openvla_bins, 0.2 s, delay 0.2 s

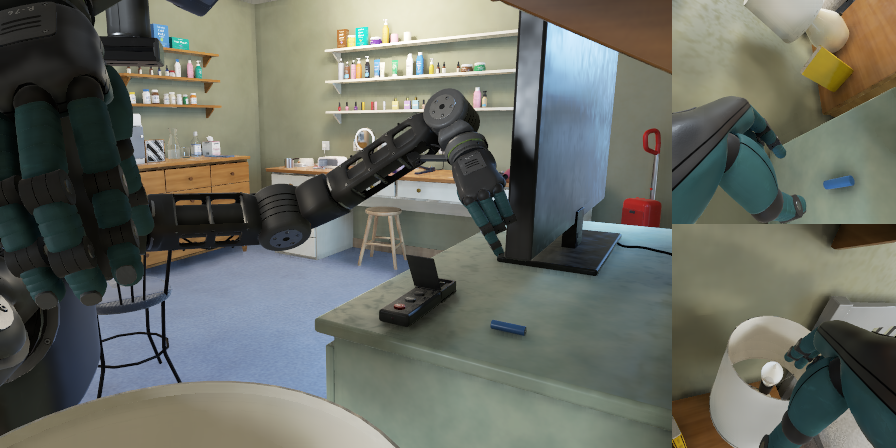R -117 7 287, 26 93 25, 25 19 -95, 96, tips 15 -12 123, 21 106 124, 4 106 125, -13 107 122. L 232 29 747, 40 91 9, 19 -17 97, 30, tips 15 -16 124, 15 -77 125, 7 -44 74, -10 -40 66. Camera 308, -1 -98 -20

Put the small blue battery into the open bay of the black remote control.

128 128 128 128 128 128 255 128 128 128 128 128 128 128 128 128 128 128 128 130 138 130 124 155 122 79 128 128 128 128 128 128 128 128 128 128 128 128
